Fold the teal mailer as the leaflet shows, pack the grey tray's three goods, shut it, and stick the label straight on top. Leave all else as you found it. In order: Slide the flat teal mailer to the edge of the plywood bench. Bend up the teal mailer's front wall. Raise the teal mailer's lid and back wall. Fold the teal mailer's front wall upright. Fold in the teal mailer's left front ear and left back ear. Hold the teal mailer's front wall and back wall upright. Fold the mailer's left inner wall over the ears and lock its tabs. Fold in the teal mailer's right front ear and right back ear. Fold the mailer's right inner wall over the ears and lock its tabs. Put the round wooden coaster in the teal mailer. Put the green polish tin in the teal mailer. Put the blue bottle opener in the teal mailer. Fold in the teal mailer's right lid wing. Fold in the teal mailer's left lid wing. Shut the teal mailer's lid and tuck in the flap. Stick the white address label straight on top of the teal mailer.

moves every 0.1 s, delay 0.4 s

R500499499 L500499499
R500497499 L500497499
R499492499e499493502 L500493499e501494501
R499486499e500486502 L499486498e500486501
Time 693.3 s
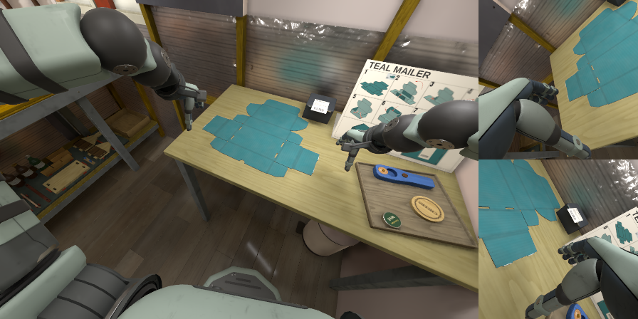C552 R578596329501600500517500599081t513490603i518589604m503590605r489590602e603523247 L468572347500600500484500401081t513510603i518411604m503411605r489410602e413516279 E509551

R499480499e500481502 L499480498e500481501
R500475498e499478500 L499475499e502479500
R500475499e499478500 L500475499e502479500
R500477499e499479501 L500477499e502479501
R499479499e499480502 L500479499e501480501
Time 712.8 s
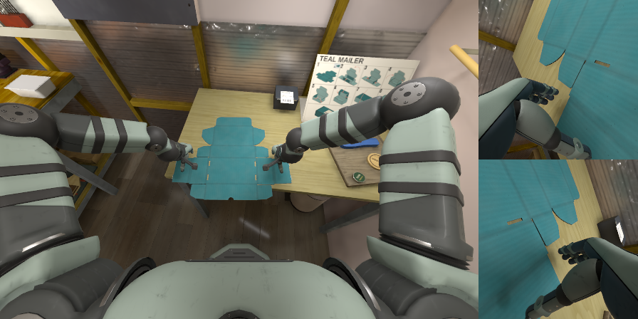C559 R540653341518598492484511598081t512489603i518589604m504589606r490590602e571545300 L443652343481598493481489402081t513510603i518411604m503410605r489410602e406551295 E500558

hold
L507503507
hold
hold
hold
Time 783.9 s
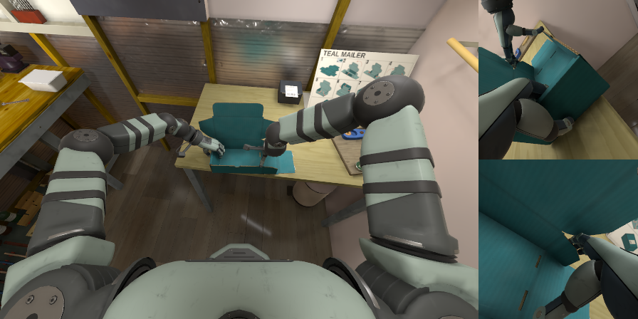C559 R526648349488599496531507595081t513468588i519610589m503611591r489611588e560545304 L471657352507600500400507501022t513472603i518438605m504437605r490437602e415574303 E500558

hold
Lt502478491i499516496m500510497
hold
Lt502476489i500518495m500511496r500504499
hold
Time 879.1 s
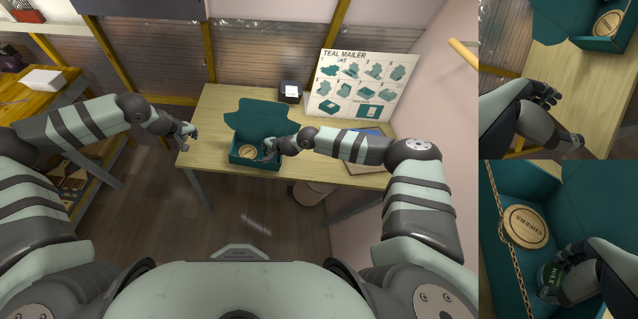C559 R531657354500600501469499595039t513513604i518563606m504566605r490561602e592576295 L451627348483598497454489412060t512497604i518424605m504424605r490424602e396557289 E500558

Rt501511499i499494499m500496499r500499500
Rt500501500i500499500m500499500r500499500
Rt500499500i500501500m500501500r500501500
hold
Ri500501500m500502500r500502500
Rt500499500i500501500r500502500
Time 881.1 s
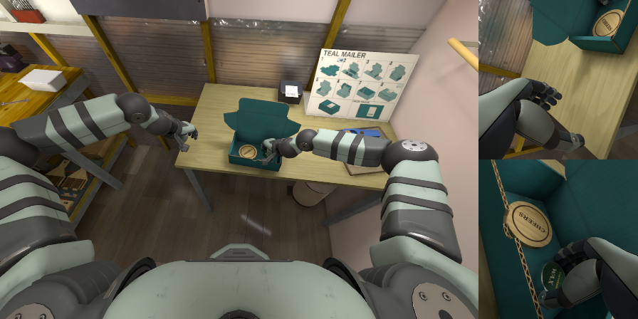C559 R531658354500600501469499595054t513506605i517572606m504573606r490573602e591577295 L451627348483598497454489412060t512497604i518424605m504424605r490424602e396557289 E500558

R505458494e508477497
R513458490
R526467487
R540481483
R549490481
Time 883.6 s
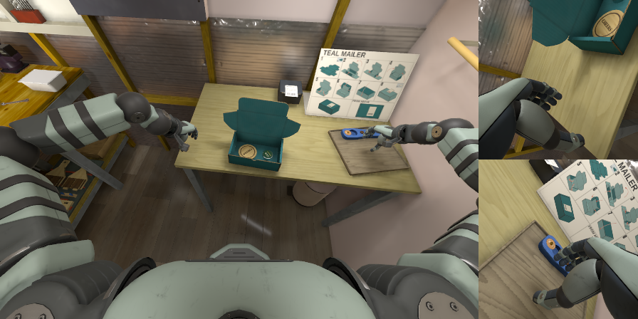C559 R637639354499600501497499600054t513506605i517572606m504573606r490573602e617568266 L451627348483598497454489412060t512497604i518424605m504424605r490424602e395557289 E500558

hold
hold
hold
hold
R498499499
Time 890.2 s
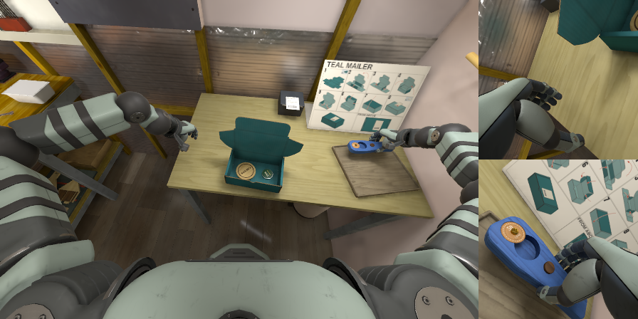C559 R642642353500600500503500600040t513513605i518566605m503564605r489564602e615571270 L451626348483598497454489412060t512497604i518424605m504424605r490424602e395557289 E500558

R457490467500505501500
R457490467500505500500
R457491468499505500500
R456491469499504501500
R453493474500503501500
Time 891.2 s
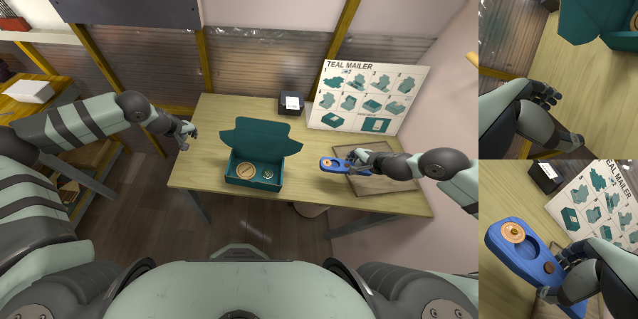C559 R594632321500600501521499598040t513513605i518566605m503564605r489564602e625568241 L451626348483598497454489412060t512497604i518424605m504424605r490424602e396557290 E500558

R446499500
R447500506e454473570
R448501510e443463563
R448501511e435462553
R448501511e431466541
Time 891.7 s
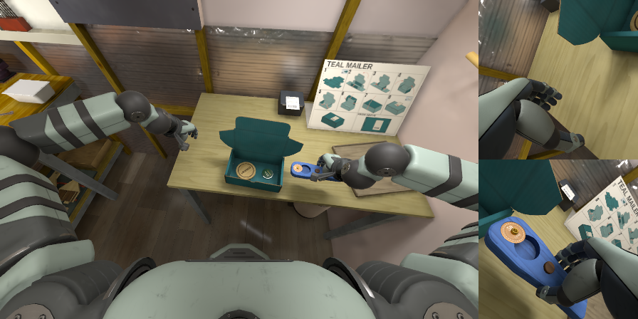C559 R565631318501600501520499598040t513513605i518566605m503564605r489564602e615562271 L451626348483598497454489412060t512497604i518424605m504424605r490424602e396557290 E500558

R448500511499500500500e429471530
R449501510e430473519
R451501510e436482511
R461500508e455494507
R473500506
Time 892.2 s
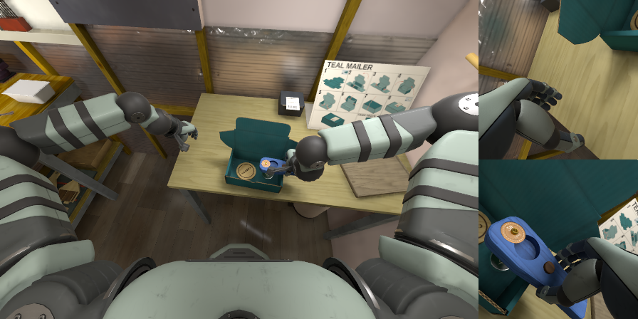C559 R538633325501600500521500598040t513513605i518566605m503564605r489564602e580544297 L451627348483598497454489412060t512497604i518424605m504424605r490424602e396557289 E500558

R487500502
R497499500
hold
hold
hold
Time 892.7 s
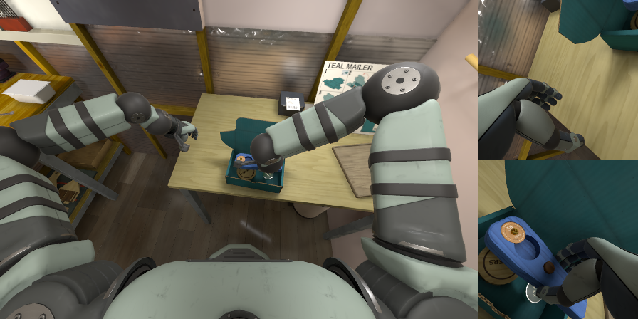C559 R520634330500600500521500598040t513513605i518566605m503564605r489564602e558539301 L451627348483598497454489412060t512497604i518424605m504424605r490424602e397557289 E500558

hold
R502500499
R503500499
R503500499
hold
hold
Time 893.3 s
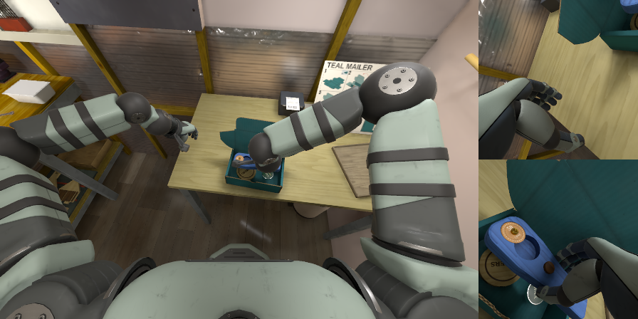C559 R519633330500600500520500598040t513513605i518566605m503564605r489564602e558539301 L451627348483598497454489412060t512497604i518424605m504424605r490424602e396557289 E500558

hold
R499512503500502500500
R497525506
R497531504500501501500
R499530502501501501500
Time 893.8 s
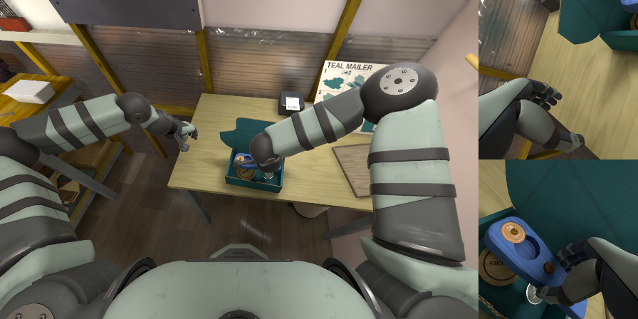C559 R520634330500600500520500598040t513513605i518566605m503564605r489564602e559539301 L451627348483598497454489412060t512497604i518424605m504424605r490424602e396557289 E500558

R500525500
R501519498
R501514498500500500500
R501510499
hold
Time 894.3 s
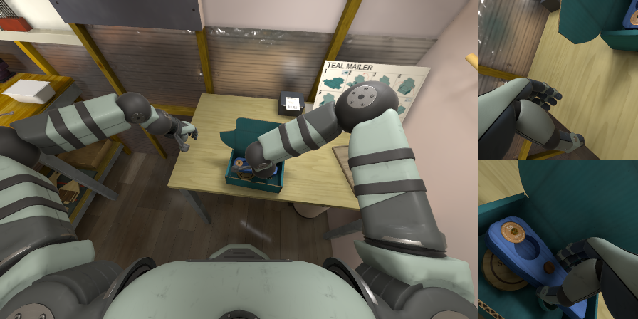C559 R519649332500600500523500597040t513513605i518566605m503564605r489564602e554551305 L451627348483598497454489412060t512497604i518424605m504424605r490424602e396557289 E500558

R501501499t502527493i499483497m501493499r501496499
hold
hold
Rt501521496i499487498m500495499r500497500
Rt500507499i500496499m500498499r500499500
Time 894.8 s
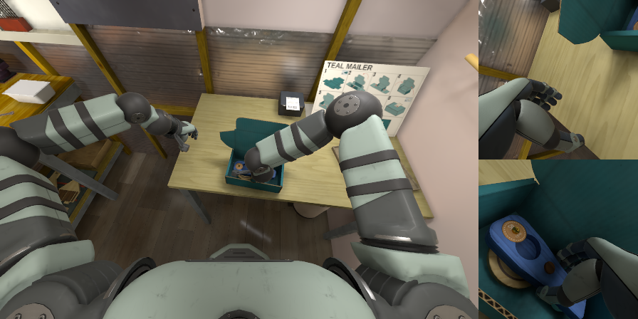C559 R519654332500600500523500597040t513513605i517566605m504564605r490563602e553555306 L451627348483598497454489412060t512497604i518424605m504424605r490424602e396557289 E500558

Rt500499500i501500500m500501500r500501500
Ri500501500
Ri500501500m500501500r500501500
Rt500500499i500501500m500501500r500501500
Rt500498500i500503500m500503500r500503500
Rt500494500i500505500m500505500r500506500
Rt500496500i500504500m500504500
Rt500499500i500501500
Ri500498500
hold
Rt500501500
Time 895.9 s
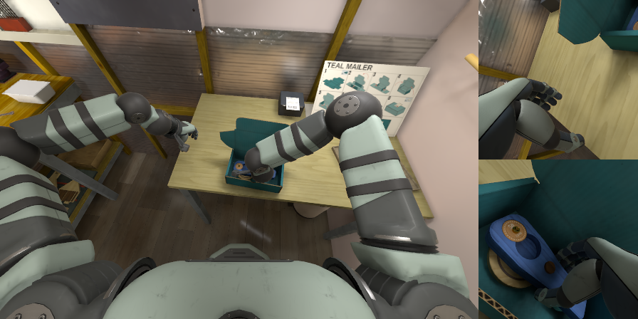C559 R519654332500600500523500597049t513508604i517571605m504569605r490568602e553555306 L451627348483598497454489412060t512497604i518424605m504424605r490424602e396557289 E500558

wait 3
R501498498
R501491498
R501482498e506491498
R501474497
R504468495
R512465491499499500500
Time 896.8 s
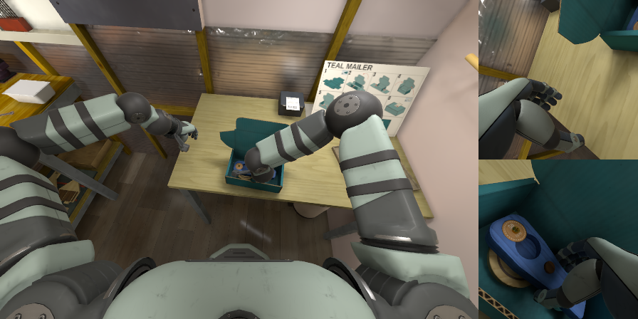C559 R519652332500600500523500597051t513507604i517571605m504571605r490571602e553553306 L451627348483598497454489412060t512497604i518424605m504424605r490424602e396557289 E500558

R522466488499497499500
R535476487498495499500
R545488487497494498500
R550493487497494498500e561498478
R550493486497494499500e565503471
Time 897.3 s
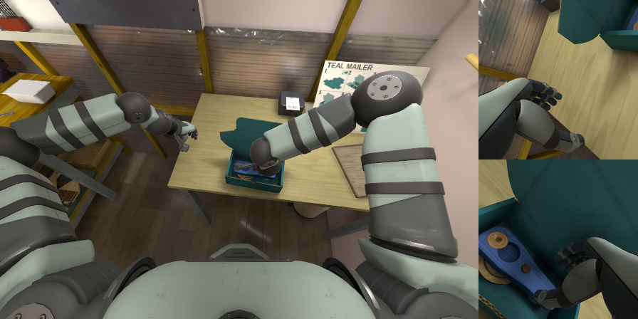C559 R522637330500600500522500598051t513507604i517571605m504571605r490571602e558543303 L451627348483598497454489412060t512497604i518424605m504424605r490424602e397557289 E500558

R549492486497494499500e565506463
R548492486497494498500e562510456
R547492486497493498500
R545492487498494498500
R535494490498495499500
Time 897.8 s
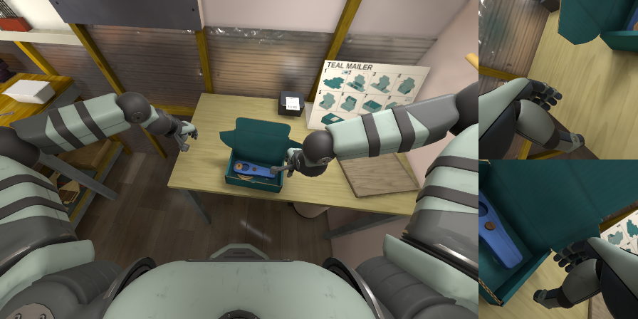C559 R549631322503600494510505599051t513507604i517571605m504571605r490571602e594538286 L451627348483598497454489412060t512497604i518424605m504424605r490424602e396557289 E500558

R524496493498497499500
R512498496
R503499499500499499500
hold
R499499499
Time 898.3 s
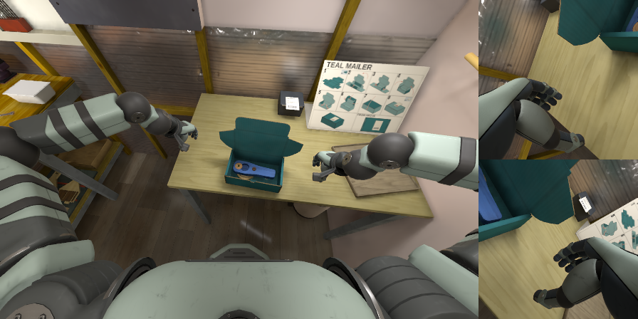C559 R569627316506599490500510600051t513507604i517571605m504571605r490571602e614546265 L451627348483598497454489412060t512497604i518424605m504424605r490424602e395557290 E500558

B499501499
B492506489
B481515472
B470524455
B463530447
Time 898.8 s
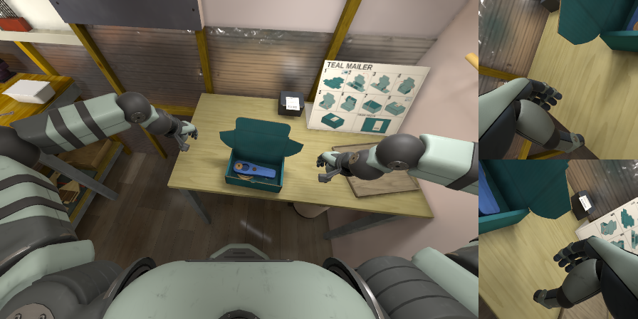C559 R571627315507599490499510599051t513507604i517571605m504571605r490571602e618548260 L451627348483598497454489412060t512497604i518424605m504424605r490424602e396557289 E500558

B463530447
B470525456
B482515473
hold
hold
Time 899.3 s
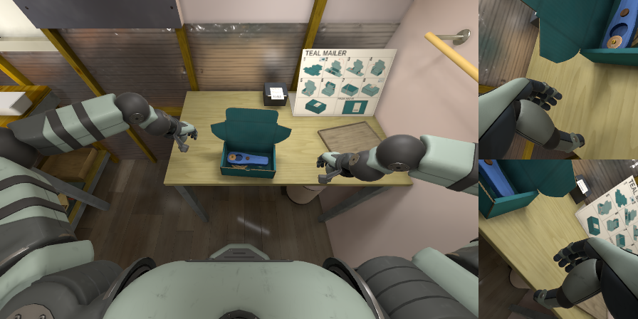C559 R571627315507599490499510600051t513507604i517571605m504571605r490571602e618548265 L450626347483598497454489412060t512497604i518424605m504424605r490424602e395557289 E500558

hold
hold
hold
hold
hold
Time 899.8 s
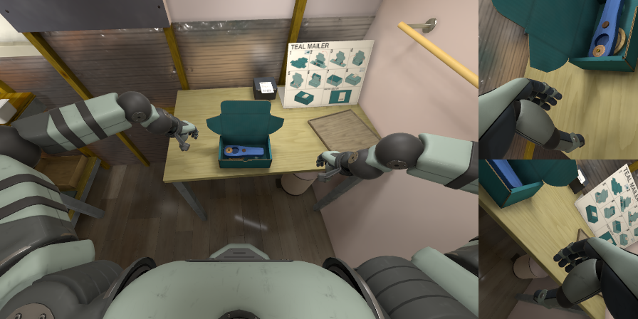C559 R571628315507599490499511599051t513508604i517571605m504571605r490571602e617548259 L451627348483598496454489412060t512497604i518424605m504424605r490424602e396557288 E500558

hold
hold
hold
R497499508501501506500t500498500i500503500m500503500r500503500 L511500496500499498500t500496500i500502500m500503500r500503500
R494498519502502512500t500494500i500506500m500506500r500506500 L522501495500497495500t500493500i500506500m500506500r500507500
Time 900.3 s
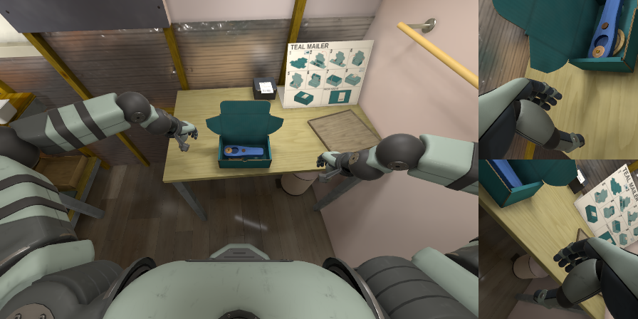C559 R571627316507599490499510600051t513507604i517571605m504571605r490571602e618548261 L451627349483598497454489412060t512497604i518424605m504424605r490424602e396557290 E500558

R493499526502502515500 L535504494500495492500t500490500i500509500m500509500r500510500
R493500530502502516500 L544506494500494490500t500489500i500510500m500510500r500511500
R492500531502502517500 L548506494500494489500t500495500i500505500m500505500r500505500e521510517
R492499530502502517500 L547505493499494489500t500497500i500505500m500505500r500504500e523512517
R491499529503502517500 L547505492500494489500i500502500m500501500
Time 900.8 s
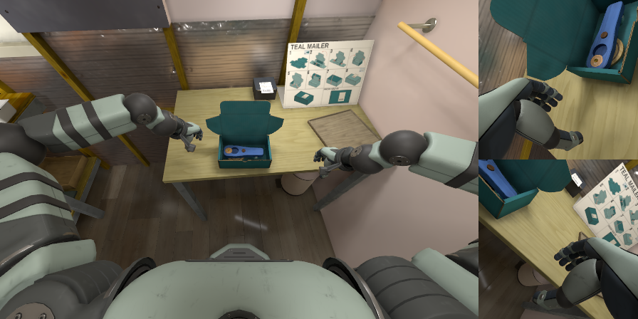C559 R569627322495600492500508600058t513504604i517575605m504575605r490575602e619550259 L458627347488599496457491410051t512492604i518428605m504428605r490429602e398557292 E500558

R491499529503502517500 L547505492500494489500t501488498i499508499m500504499r500501500
R491499529502502517500 L547506492500494489500t500499500i500501500m500501500
R491500530502502517500 L547506493500494489500t500494499i500505499m500503499e528515514
R491501530502502517500 L547507492499494489500t500504501i500498500m500500501e529519512
R491501529502502517500 L544508493499494489500
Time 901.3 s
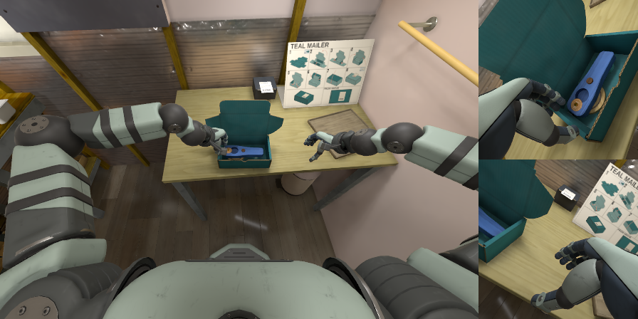C559 R564627341461592497502504600062t513502604i517576605m504576605r490577602e618555263 L487631343511599495467499405031t513482604i518439605m504437605r490438602e412562301 E500558

R490500529502503517500 L530514495500495492500
R490500529502503517500 L515519496
R490501529503503517500 L505514497
R490501530503503516500 L500504499501500499500m500500499
R492501534502502513500
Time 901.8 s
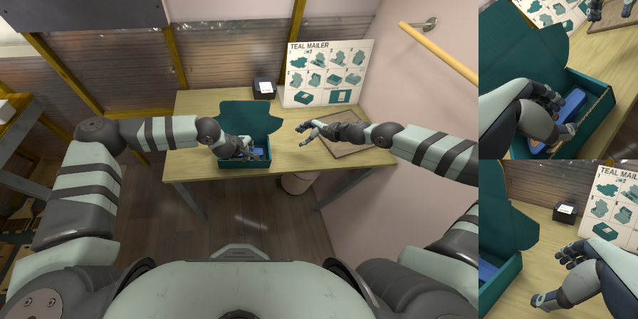C559 R559627356436577501505502600062t513502604i517576605m504576605r490577602e615559270 L510635340529596496477503403030t513482604i518439605m504439606r490438602e425569306 E500558

R494501537501501510500
R496501534501501506500
R498501528
R499500516
L499499498
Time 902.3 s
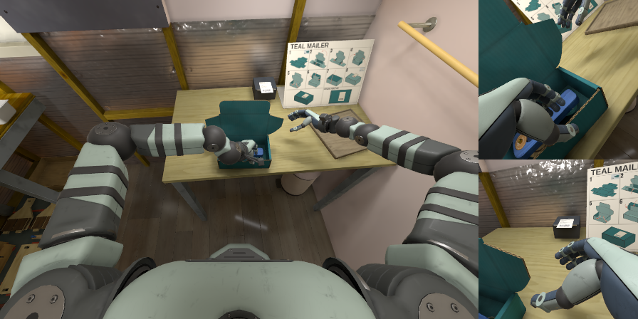C559 R554628375417556507508500600062t513502604i517576605m504576605r490577602e607569282 L513640340531595497479504402031t513483605i518439605m504439605r490438602e428573307 E500558

hold
hold
R499499499
hold
R494500499 L499504499t500496500i500503500m500503500r500503500
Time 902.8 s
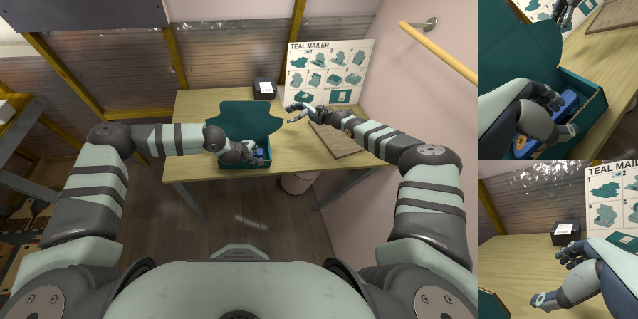C559 R553628385415553508509500600062t513502604i517576605m504576605r490577602e598575290 L513640339531595497479504402032t513483605i518439605m504438605r490438602e428573306 E500558

R486500498 L499510500t500495500i500504500m500504500r500505500
R481501498 L499515500t500495500i500504500m500504500
R480501498 L499515500t500495500i500504500m500504500r500505500
R484500498 L500511500t500496500i500504500m500504500r500504500
R492499499 L500505499t500496500i500504500m500504500r500504500
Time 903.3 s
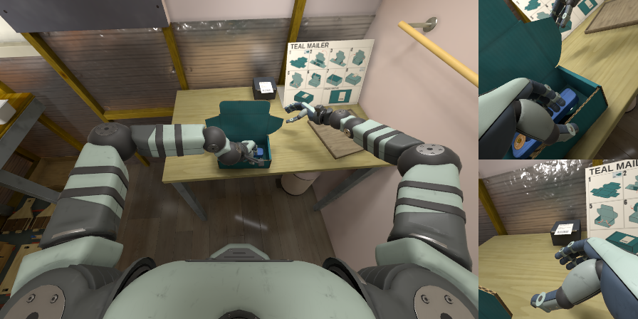C559 R552629385415553508509500600062t513502604i517576605m504576605r490577602e597575291 L513642339531595497479504402028t513481605i518440605m504440605r490439602e428574307 E500558

Lt499496500i500504500m500504500r500504500
Lt499496500i500504500m500504500r500504500
Lt500495500i500504500m500504500r500504500
Lt500499500i500505500m500504500r500505500
Li500505500m500504500r500505500
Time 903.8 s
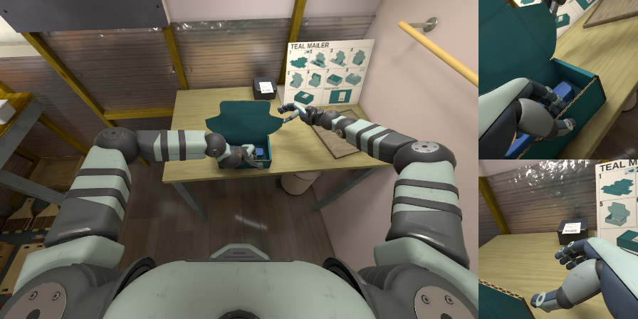C559 R545629385416553508509500600062t513502604i517576605m504576605r490577602e596575292 L513648340531595497479504402015t513474605i517447605m504446605r490446602e429577306 E500558

Li500505500m500504500r500505500
Lt500501500i500505500m500504500r500505500
Li500504500m500504500
Lt500495499i500502499m499500500
Lt501483494i499508496m500503498r500504500
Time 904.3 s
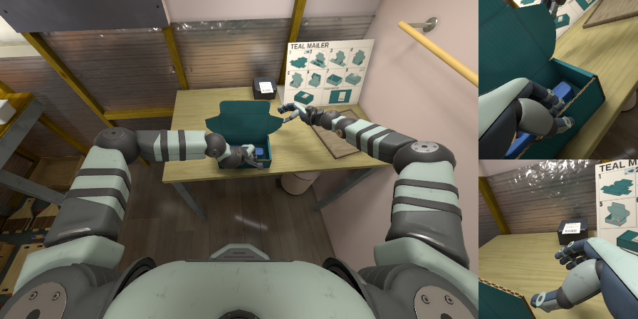C559 R545629385415553508509500600062t513502604i517576605m504576605r490577602e595575292 L513648340531595497479504402006t513472605i517453605m504453605r490453602e429577306 E500558

Lt503472487i499514492m500506496
Lt504467482i498519489m501508495
L499499499t504470484i499521489
hold
Li498521488m500506497r501505497
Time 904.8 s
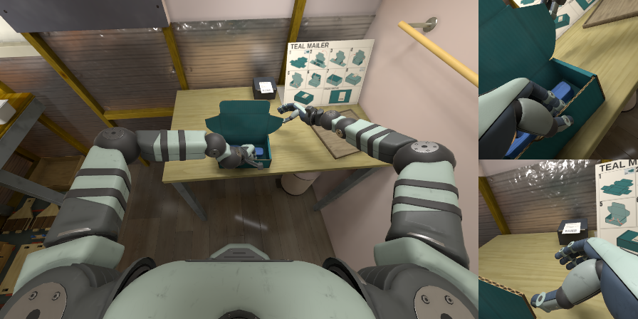C559 R545629385415553508509500600062t513502604i517576605m504576605r490577602e595575292 L513648340531595497479504402000t513468604i517456605m503458603r490460602e429577306 E500558

R498498498
L499498498
L499498498
hold
hold
R498499497t500504500i500496500m500497500r500497500 L499503499
